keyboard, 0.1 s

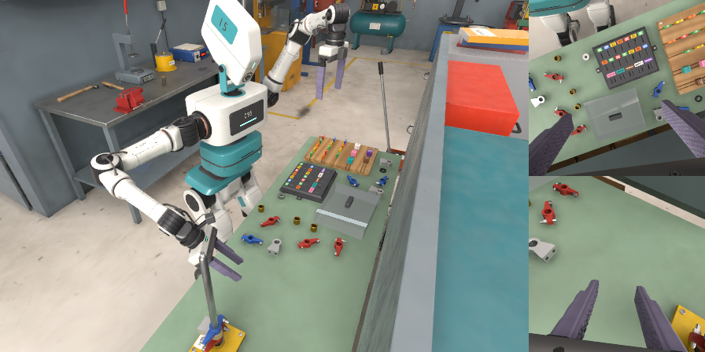R -85 795 622, 66 75 -2, -2 0 -100, 53. L 243 417 1146, 0 100 0, 64 0 77, 128. Base. Camera 917, 0 58 82, 100 0 0

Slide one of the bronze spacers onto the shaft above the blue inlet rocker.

R> d13 f3 w20 q3
